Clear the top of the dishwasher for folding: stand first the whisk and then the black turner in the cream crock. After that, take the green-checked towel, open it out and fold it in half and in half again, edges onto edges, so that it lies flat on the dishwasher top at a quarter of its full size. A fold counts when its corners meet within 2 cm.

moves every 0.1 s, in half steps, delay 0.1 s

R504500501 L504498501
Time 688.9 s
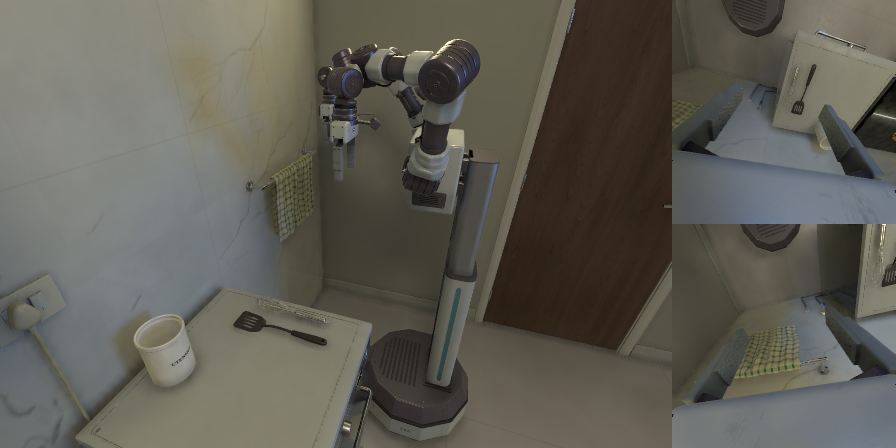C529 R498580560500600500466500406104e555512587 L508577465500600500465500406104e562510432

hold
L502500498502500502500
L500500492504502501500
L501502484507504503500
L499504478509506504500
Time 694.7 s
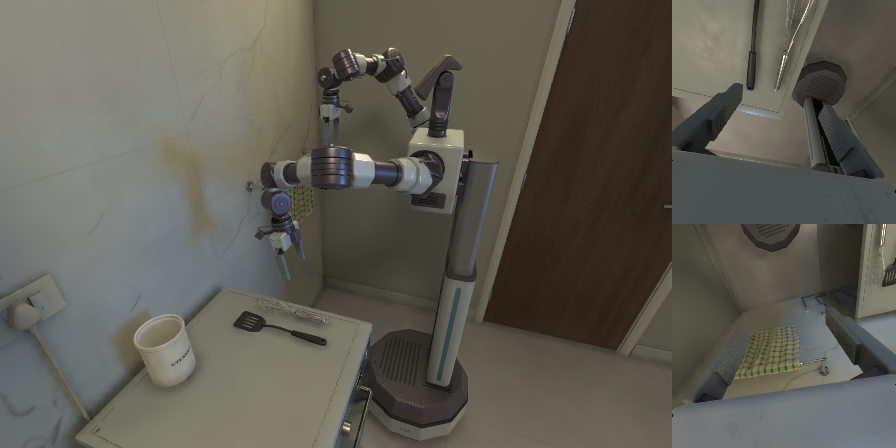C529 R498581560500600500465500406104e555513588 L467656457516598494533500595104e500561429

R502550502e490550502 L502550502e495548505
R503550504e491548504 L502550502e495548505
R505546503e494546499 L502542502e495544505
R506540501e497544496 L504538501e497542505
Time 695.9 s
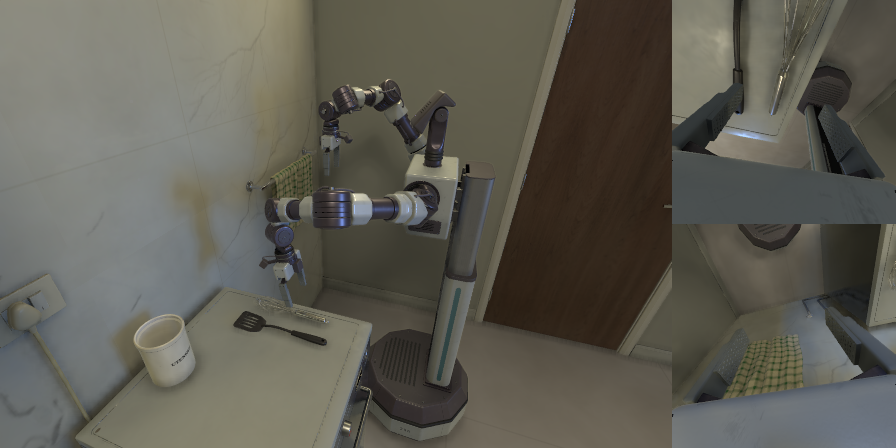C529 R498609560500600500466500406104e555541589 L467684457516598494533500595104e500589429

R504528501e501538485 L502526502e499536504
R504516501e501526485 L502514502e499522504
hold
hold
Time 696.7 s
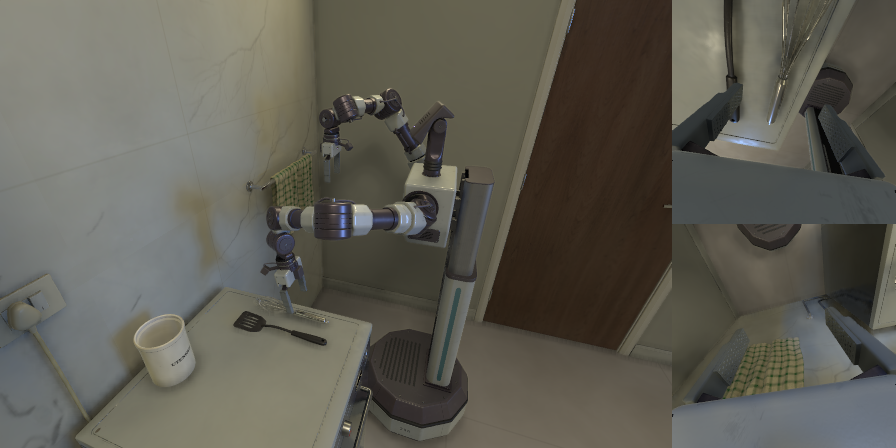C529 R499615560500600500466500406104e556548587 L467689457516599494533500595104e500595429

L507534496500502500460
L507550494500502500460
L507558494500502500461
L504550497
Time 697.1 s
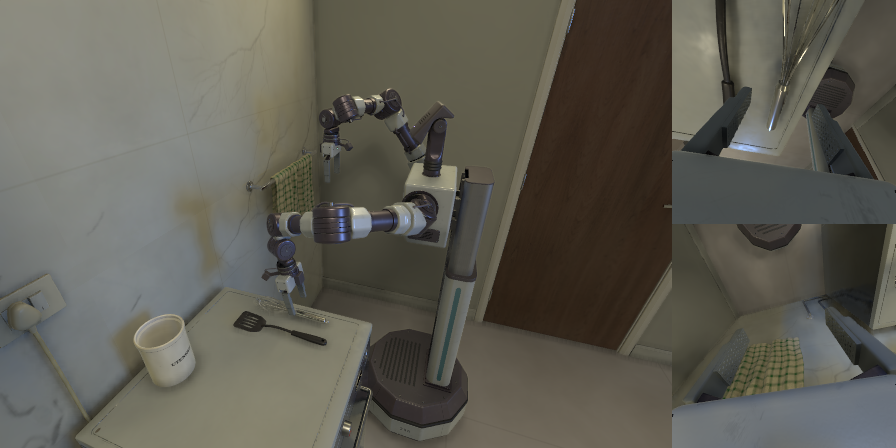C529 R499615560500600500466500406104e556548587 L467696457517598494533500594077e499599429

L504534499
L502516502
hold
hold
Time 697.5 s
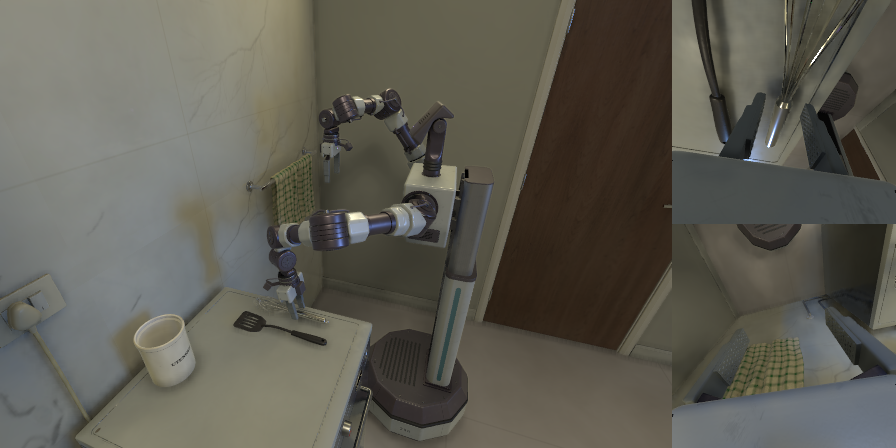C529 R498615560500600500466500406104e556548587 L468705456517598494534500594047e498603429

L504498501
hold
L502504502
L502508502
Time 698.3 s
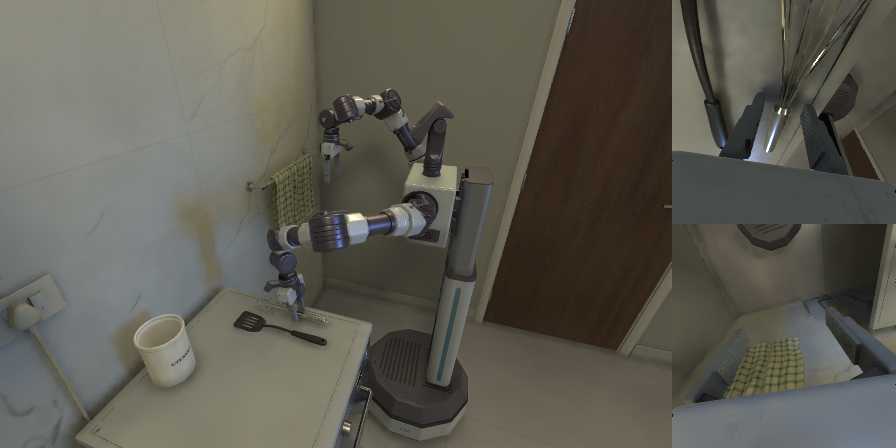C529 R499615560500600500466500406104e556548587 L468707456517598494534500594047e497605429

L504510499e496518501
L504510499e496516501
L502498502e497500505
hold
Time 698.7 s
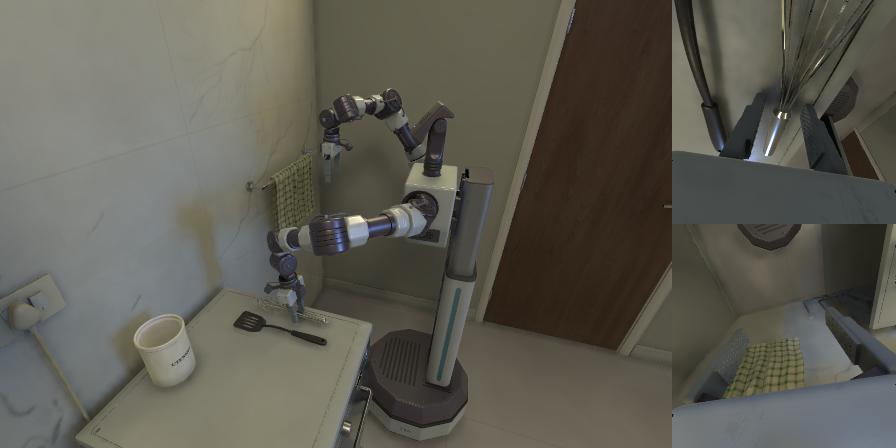C529 R499615560500600500466500406104e556548587 L468708456516599494534500594046e497607428

L502498502
hold
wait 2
L504498499500500500460
L504498499500500500460
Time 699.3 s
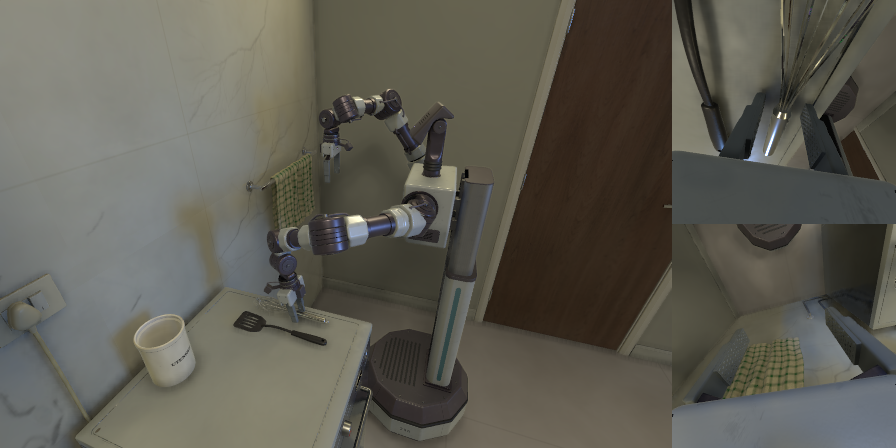C529 R499615560500600500466500406104e556548587 L468708456516598494534500594047e497606429

L502498502500500500460
L502498502500500500460
hold
hold
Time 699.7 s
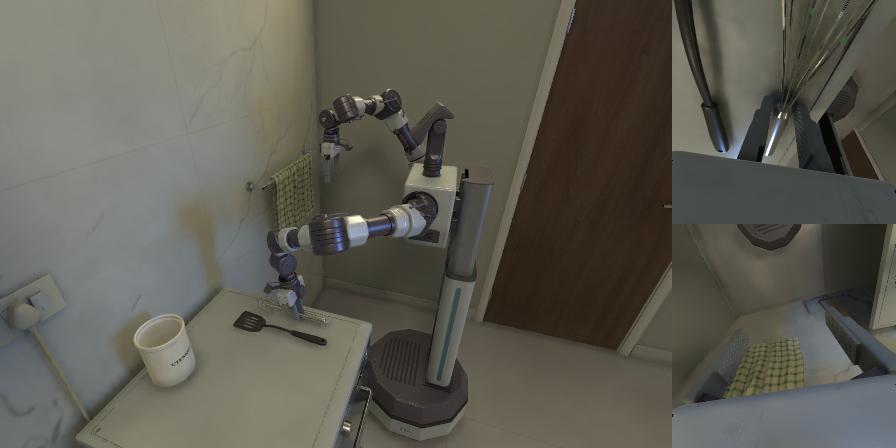C529 R499615560500600500466500406104e556548587 L468708456517598494534500594024e497606429

hold
hold
hold
hold
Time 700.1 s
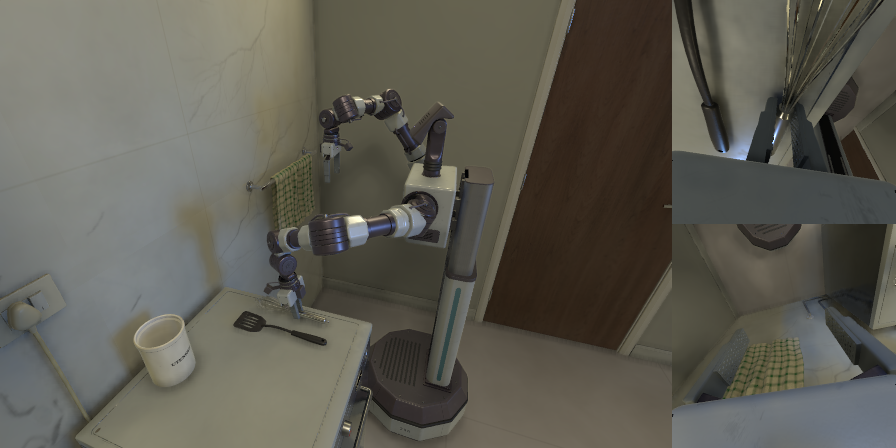C529 R499615560500600500466500406104e556548587 L468708456517598494534500594019e497606429

hold
hold
hold
hold
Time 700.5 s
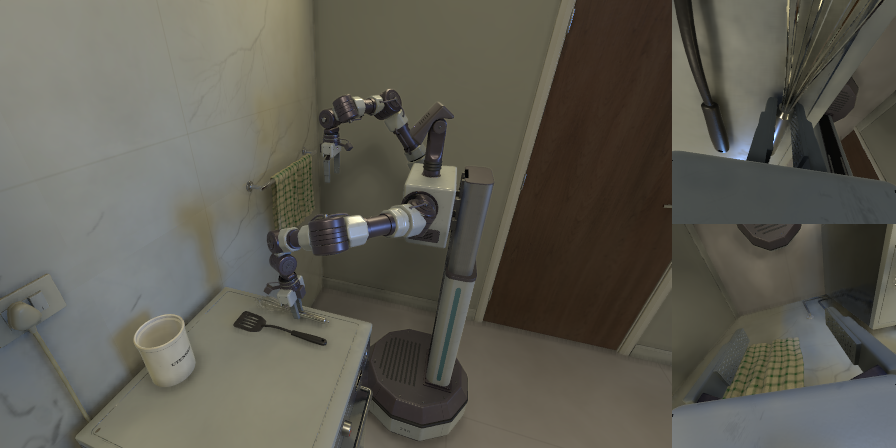C529 R499615560500600500466500406104e556548587 L468708456517598494534500594019e497606429

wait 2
L498484502501500506500
L494470501503498514500
L483448495507494523500
L471428488509492533500
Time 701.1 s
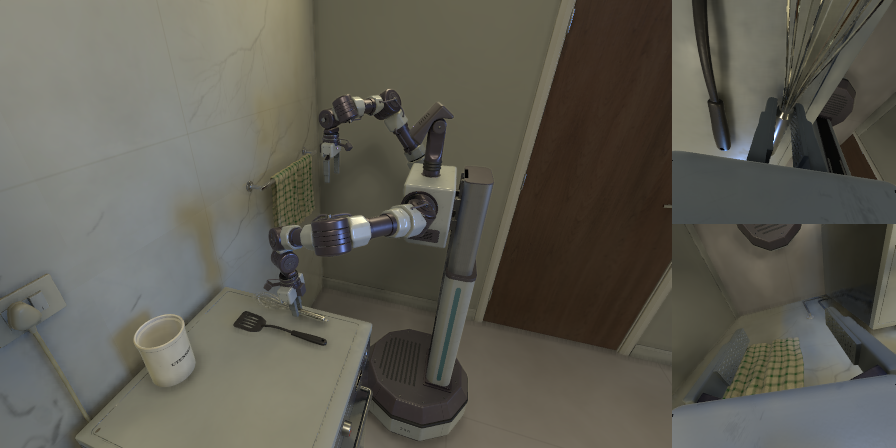C529 R498615560500600500466500406104e556548587 L466704456510599496533500594019e499605426

L455414479509488541500
L441410469509484545500
L428412460508482547500
L421414453506480548500
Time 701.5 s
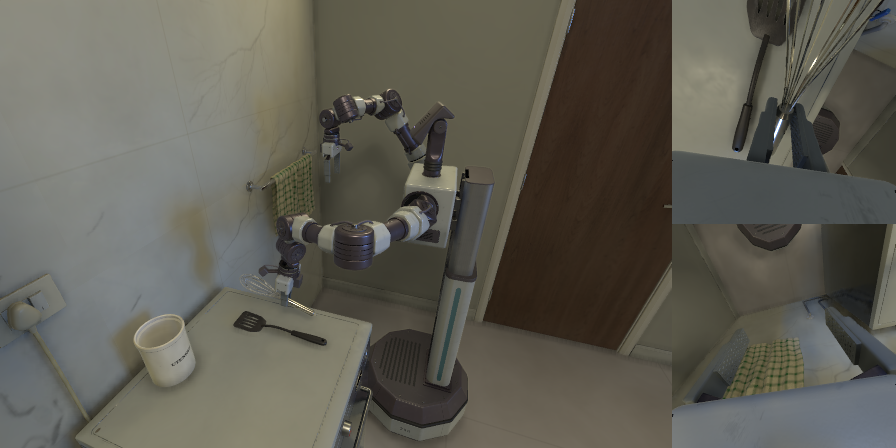C529 R499615560500600500466500406104e556548587 L455686450480598503523502597019e512605412

L418416451505480546500
L418416450505480544500
L416418448502480540500e518502488
L415420446499478537500e502494500
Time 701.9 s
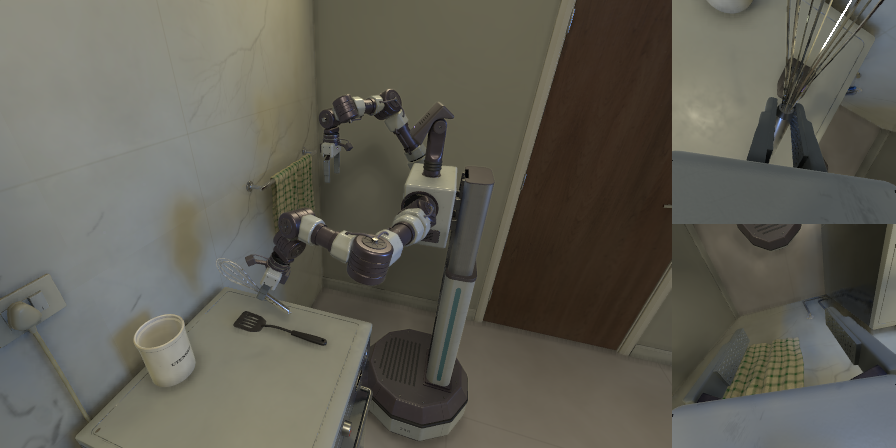C529 R498615560500600500466500406104e556548587 L437669439449586502507502600019e522609405

L413420446499478533500e489488508
L411422445498478529500e482486514
L409420445496478529500e477480519
L411422445496478529500e472476524
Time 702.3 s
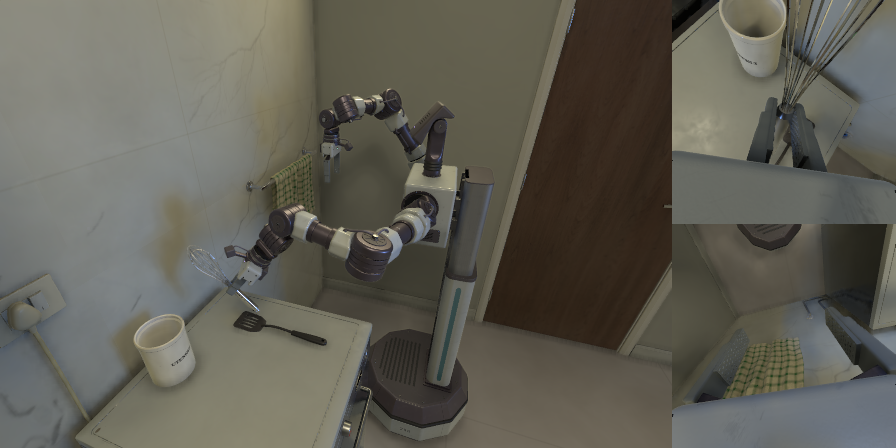C529 R499615560500600500466500406104e556548587 L418653427432573492491502600019e521607405

L411422447495480527500
L413426446497480527500
L410440449497480525500
L408460452497482523500
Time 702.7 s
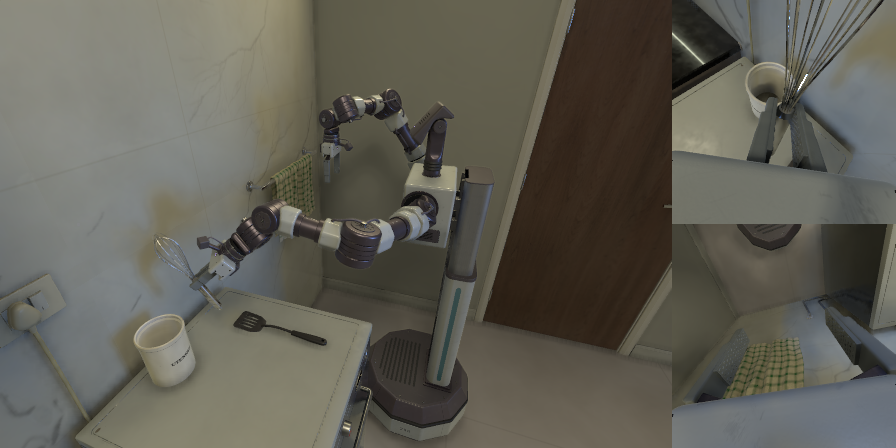C529 R499615560500600500466500406104e556548587 L399638415421558479475501597019e515602411

L412480459495486517500
L420496468495488513500
L441502480496492509500
L463502491497496507500
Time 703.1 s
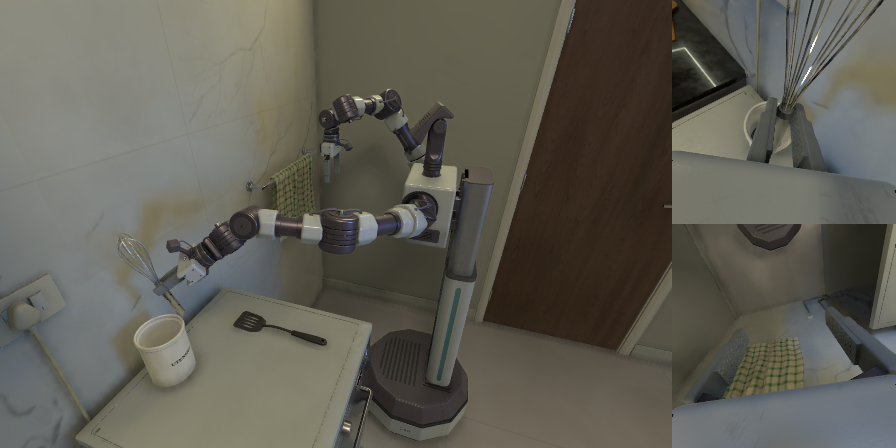C529 R498615560500600500466500406104e556548587 L380635406418549470465500594019e504600422

L487498499
L500498502498500502500
hold
hold
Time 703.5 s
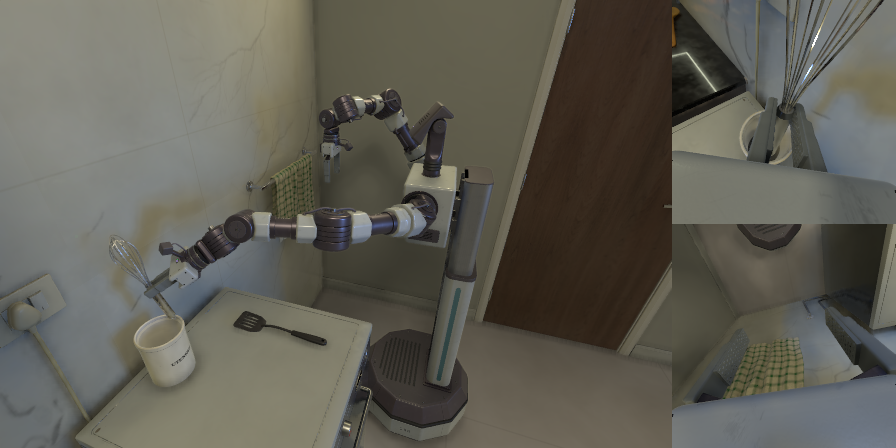C529 R499615560500600500466500406104e556548588 L377635405417546468464500593019e500601427

hold
hold
L503496504
hold
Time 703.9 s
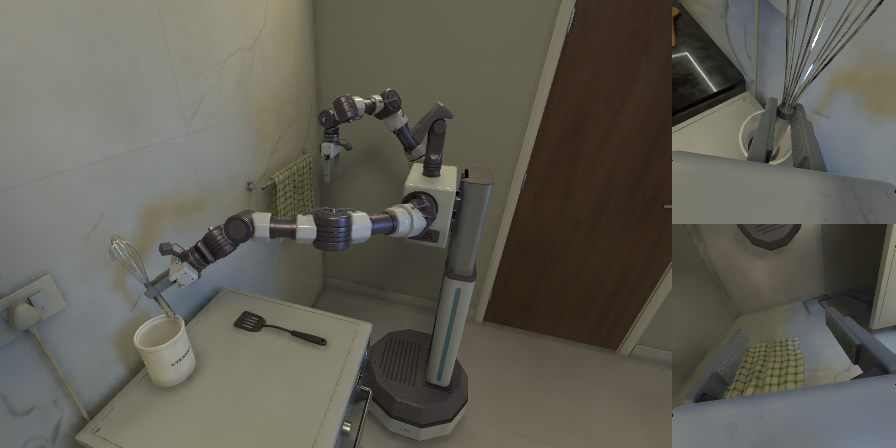C529 R498615560500600500466500406104e556548587 L377635405417547468464500593019e500601427

L505496503
hold
hold
L500510500
L495526497498500502500
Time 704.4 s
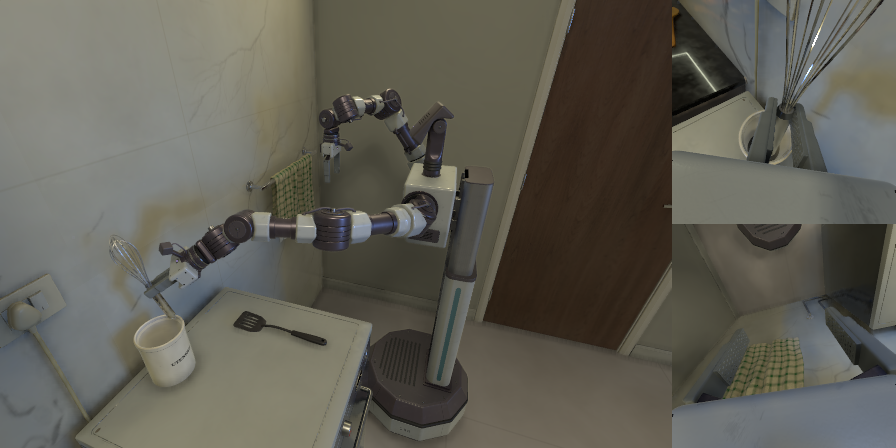C529 R499615560500600500466500406104e556548587 L377635405417547468464500593019e499601427

L489550494497500505500
L486572491497500505500
L486584493500500502500
L491588494502500498500
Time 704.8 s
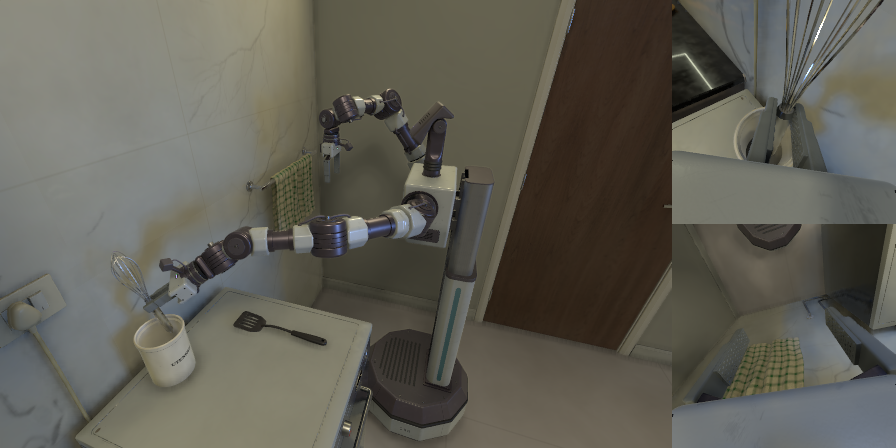C529 R499615560500600500466500406104e556548587 L373648404416544468464501593019e497607428

L498586498503500493500
L502580502503500493500
L504564501503500493500
L504548501
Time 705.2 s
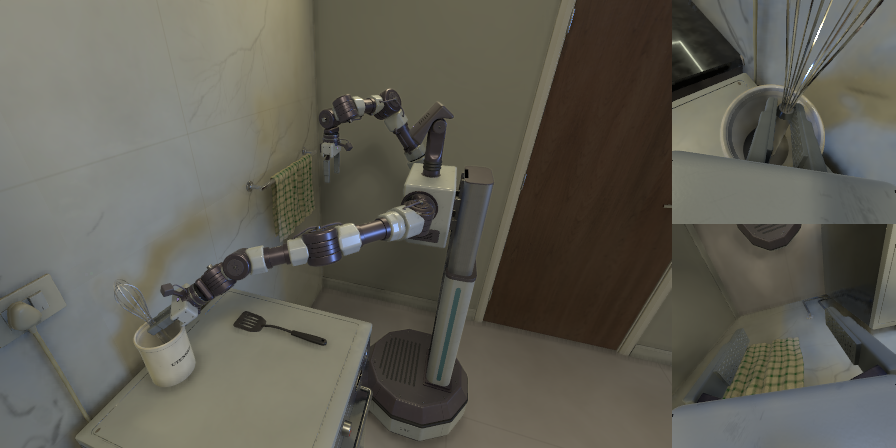C529 R498615560500600500466500406104e556548588 L372667403419549469464500593019e493617433

L505528503
L507514503
hold
hold
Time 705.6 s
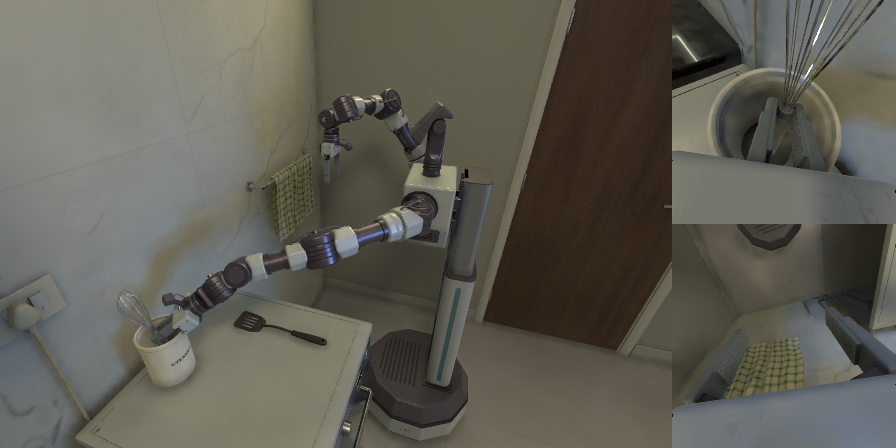C529 R498615560500600500466500406104e556548587 L371673403419550469464500593019e491623437

hold
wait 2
L509494502
hold
L508494500
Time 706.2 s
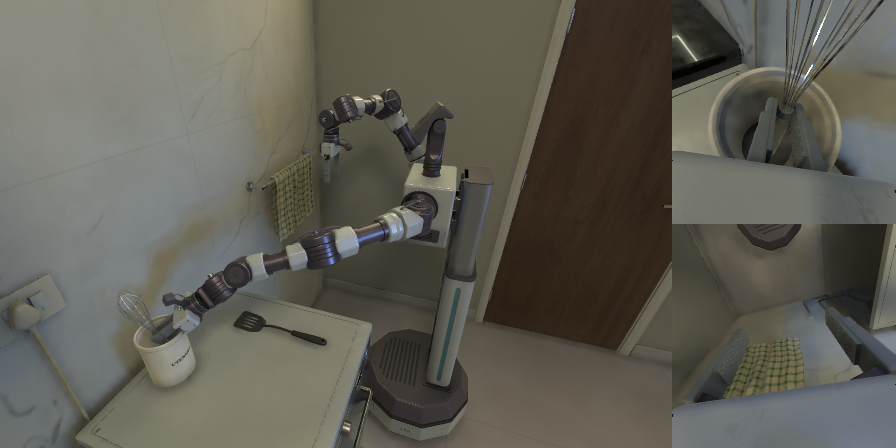C529 R498615560500600500466500406104e556548587 L372673403419550469464500593019e491622436

hold
hold
L507496503500500500510
hold
hold
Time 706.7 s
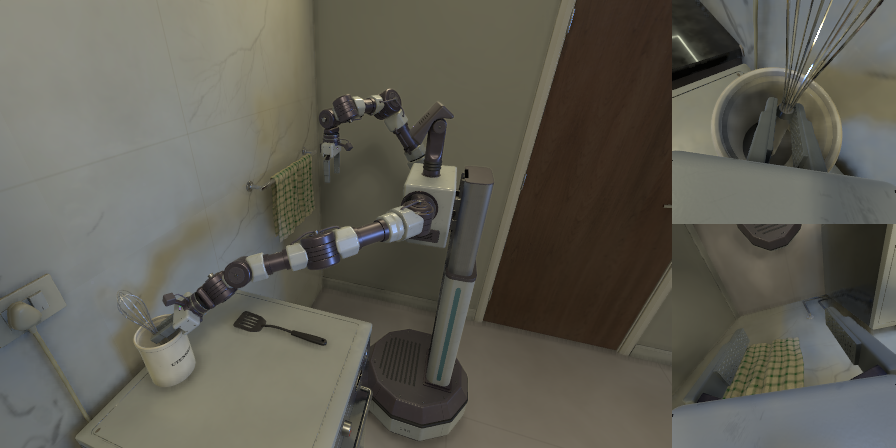C529 R498615560500600500466500406104e556548587 L372673403419550469464500593019e491622436

hold
hold
L507494503
L511490506
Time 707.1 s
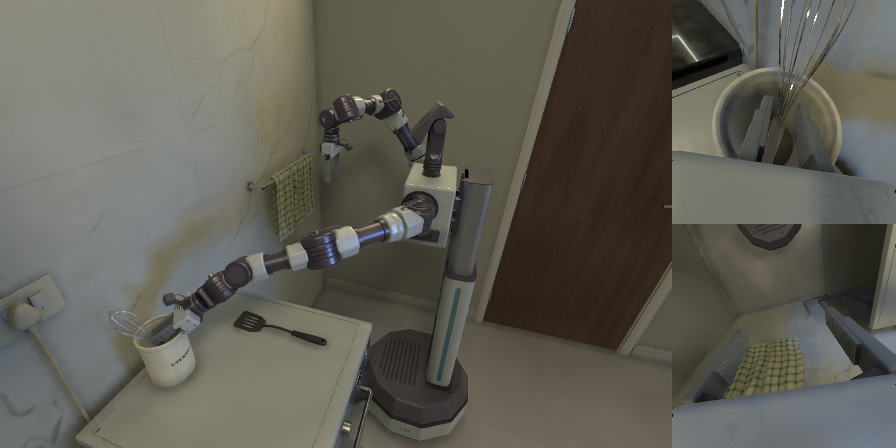C529 R499615560500600500466500406104e556548587 L372673402419550469464500593029e491622436

L520482508
L531472512
L546460517502502498500
L560450522501504496500
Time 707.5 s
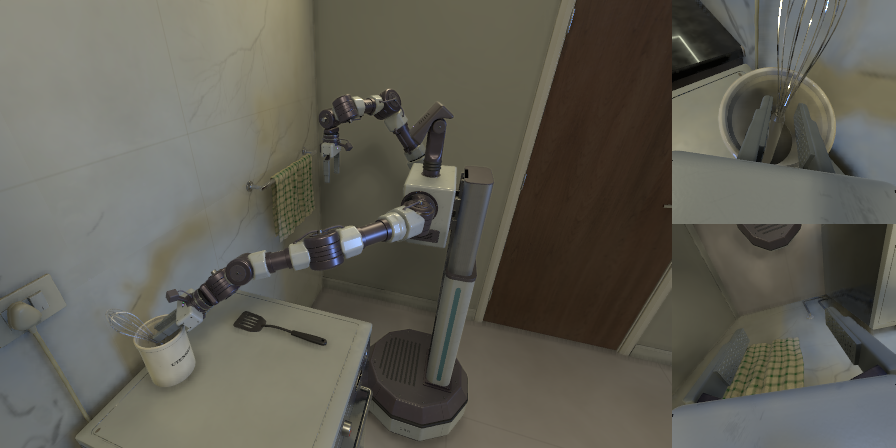C529 R498615560500600500466500406104e556548587 L375670404419550469464500593029e495618430

L572446530502508491500
L579454537503512485500
L587474545504518479500
L594498552502524471500
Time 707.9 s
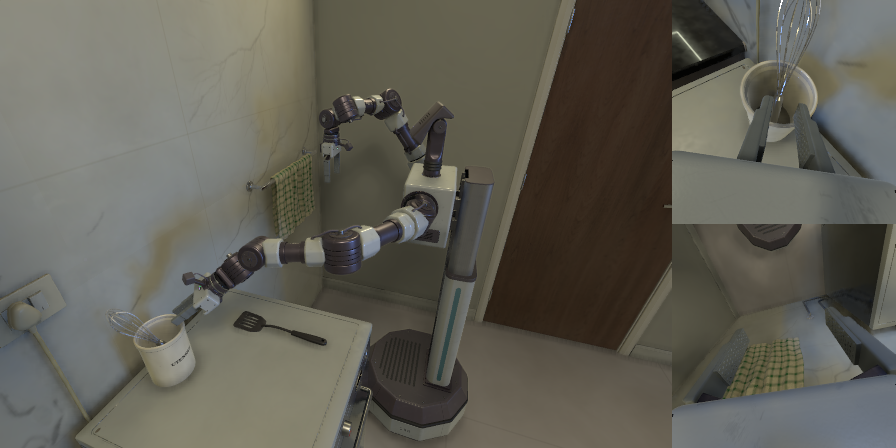C529 R499615560500600500466500406104e556548587 L389660410421555474469501595029e507611416

L600520557503530465500
L602536561504534460500
L605542562506534458500
L604544560504532458500
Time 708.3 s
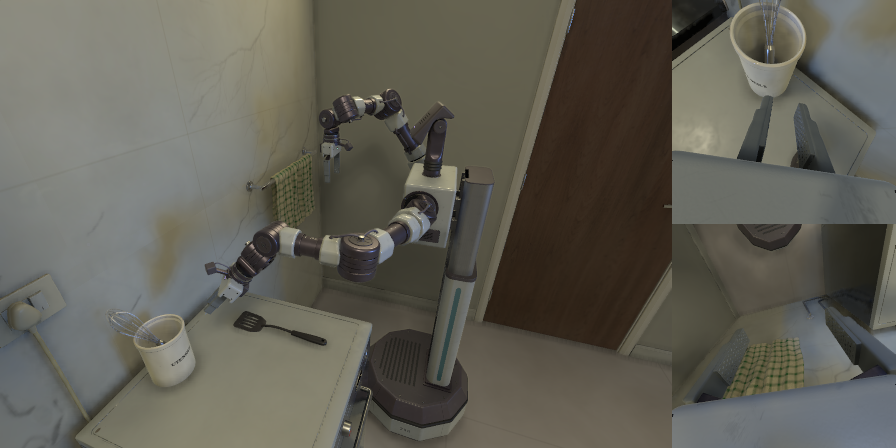C529 R499615560500600500466500406104e556548587 L409663421432573490490504599029e516610408

L599552555501530455500
L590558549498526451500e472480524
L578564543496522450500e452472543
L568568535493518448500e440478555
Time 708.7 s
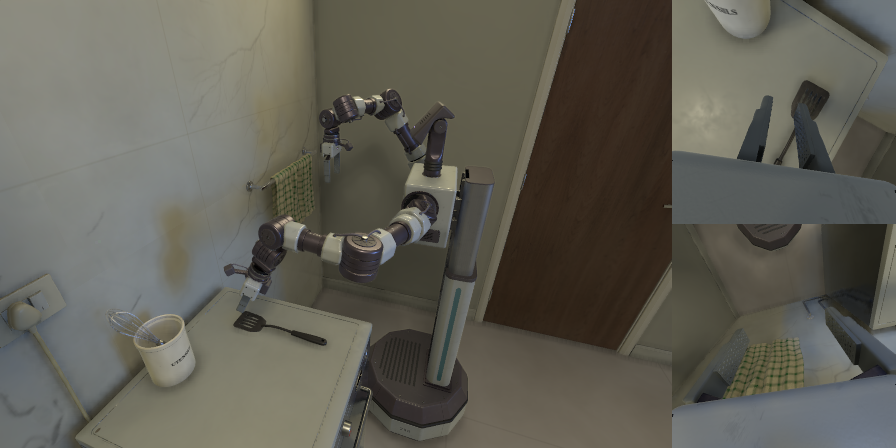C529 R499615560500600500466500406104e556548587 L429674432457590503513503599029e516609409

L563570530491518447500
L561568530489518449500
L557560527490514453500e430496584
L550550522491512459500e437500582
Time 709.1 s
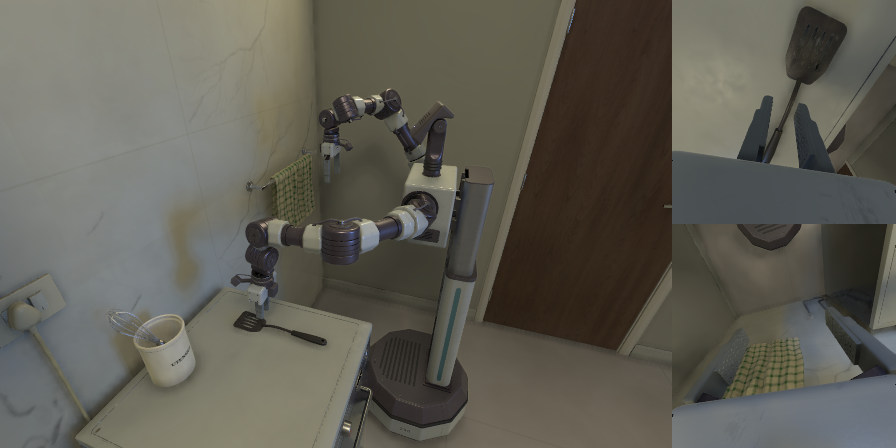C529 R498615560500600500466500406104e556548587 L442689439493600500527502596029e503606421

L536532515494510471500e453506567
L524520509496506482500
L513508505498502492500
hold
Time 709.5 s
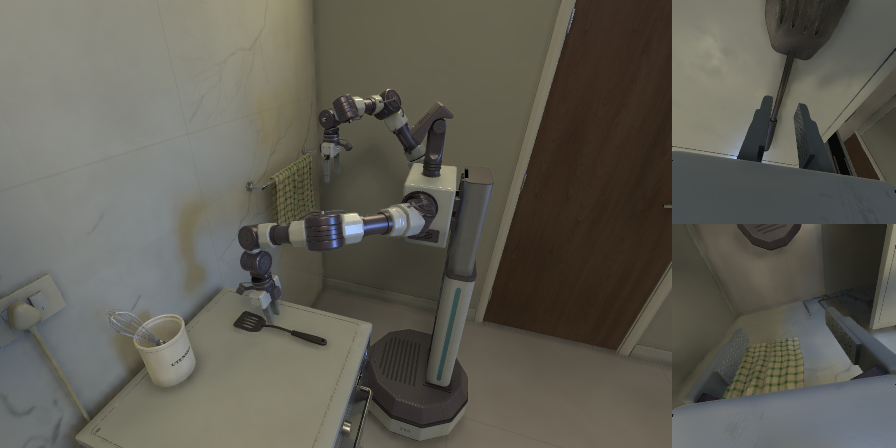C529 R498615560500600500466500406104e556548587 L449697442515599495534500594029e494606434

L504498501
hold
L502500502
L502512500498502500500
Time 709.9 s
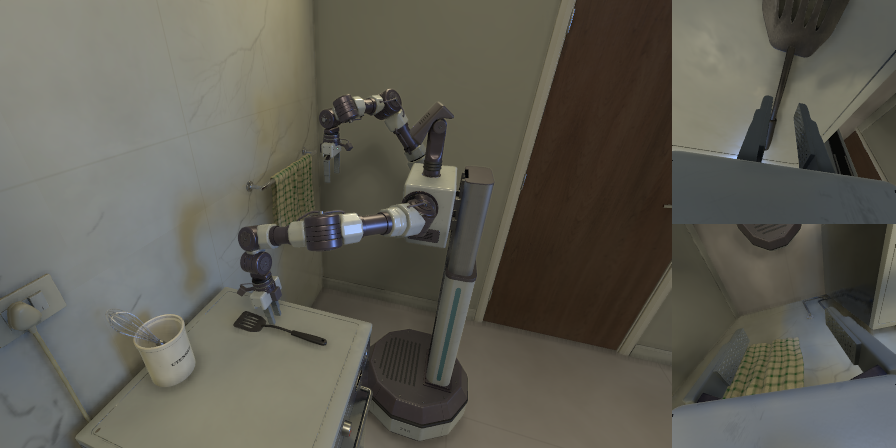C529 R499615560500600500466500406104e556548587 L450698442516599495534500594029e493607434

L502526498
L503538495
L501542496
L502532498
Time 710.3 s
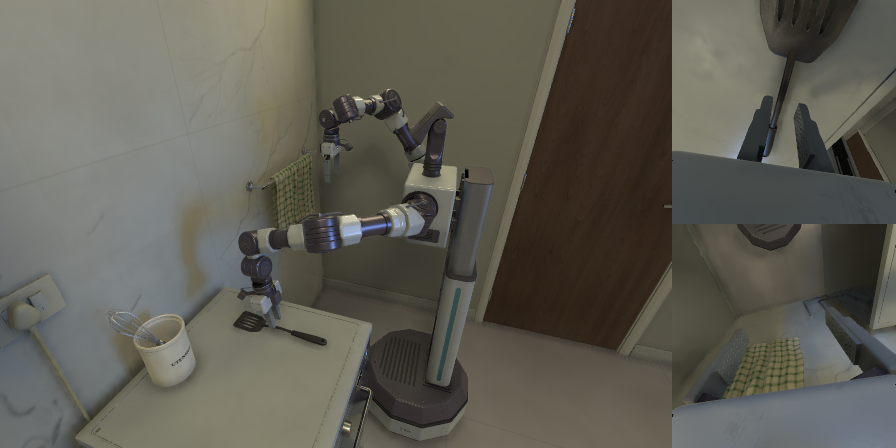C529 R499615560500600500466500406104e556548587 L450703442516598494535500594029e493610435

L502520502
hold
L504500501
hold
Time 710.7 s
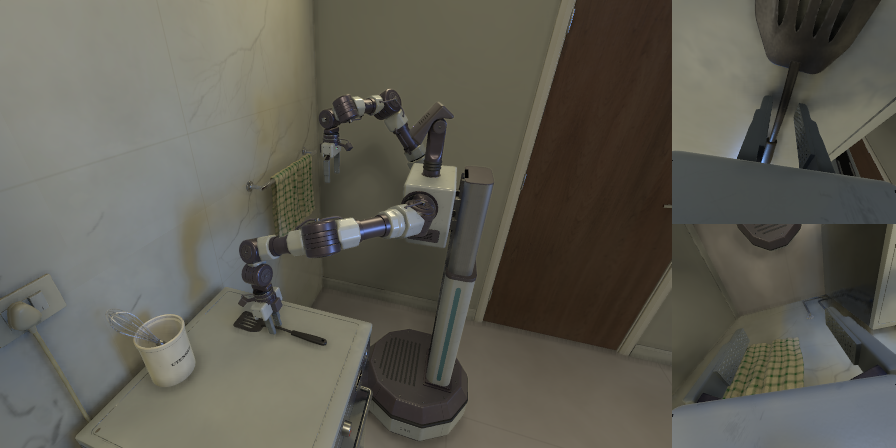C529 R498615560500600500466500406104e556548587 L450709441516598494535500594029e492613435

hold
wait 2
L502498502
L500498500
hold
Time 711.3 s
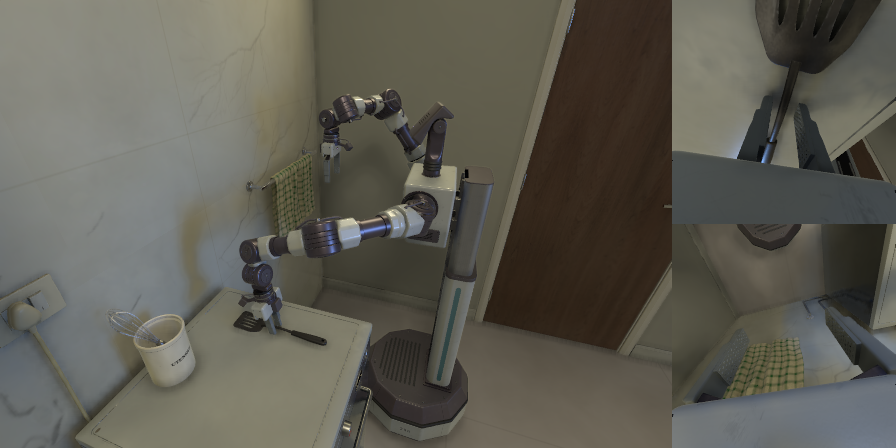C529 R499615560500600500466500406104e556548587 L450709441516598494535500594029e492613435

hold
hold
L507500503500502500471
L507500505
L507500503
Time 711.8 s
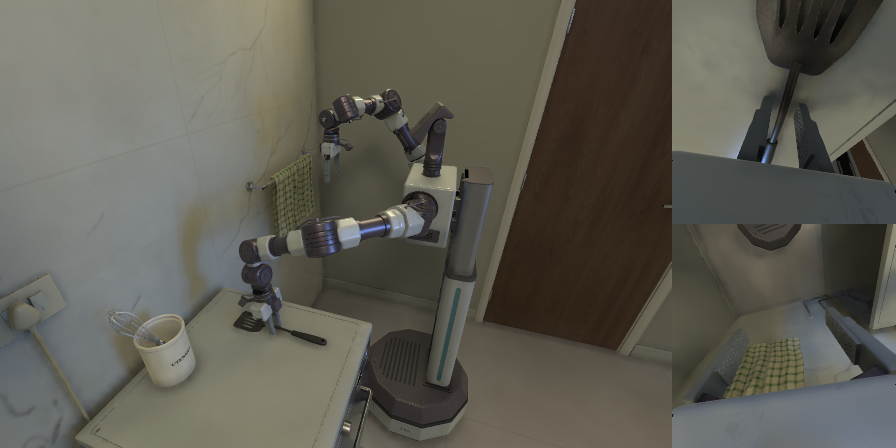C529 R499615560500600500466500406104e556548587 L449709441516598494535500594028e492613435

L504500501
hold
hold
L500488502503498504500
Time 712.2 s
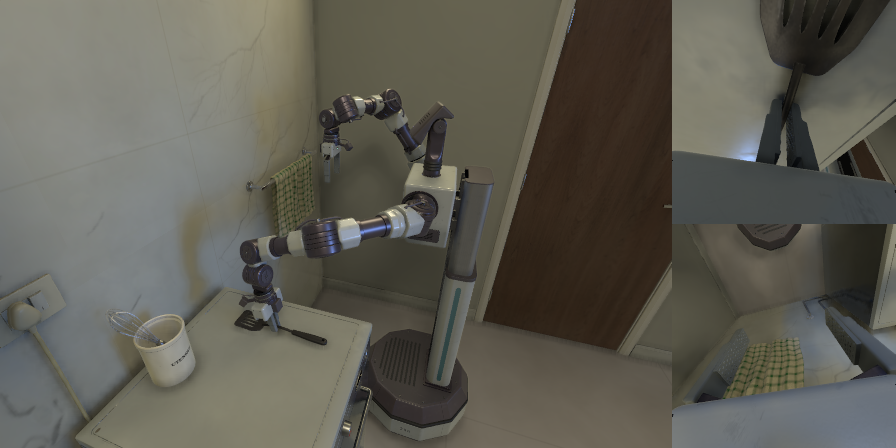C529 R499615560500600500466500406104e556548587 L450709441516598494536500593009e492613435

L496474501504498511500
L487450499506496521500
L480430494508492531500
L470414486510488537500
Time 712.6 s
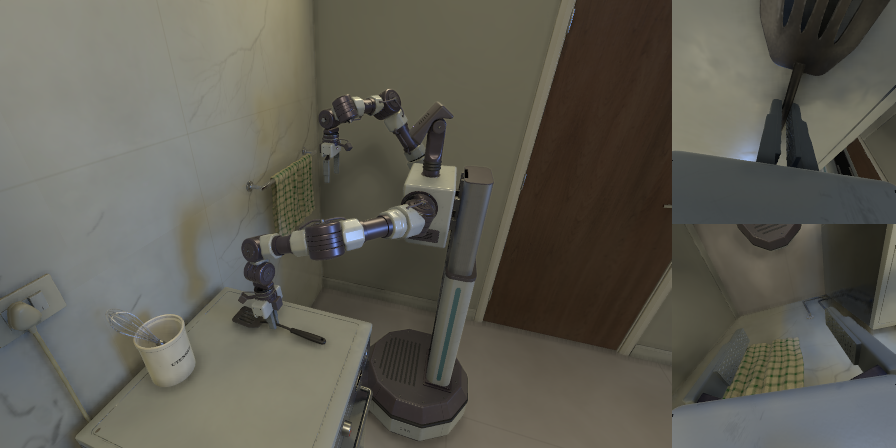C529 R498615560500600500466500406104e556548587 L448705441508600497534500594008e496610429

L463408479510488541500
L454406475509486545500
L451406469507484545500
L450406465507482545500
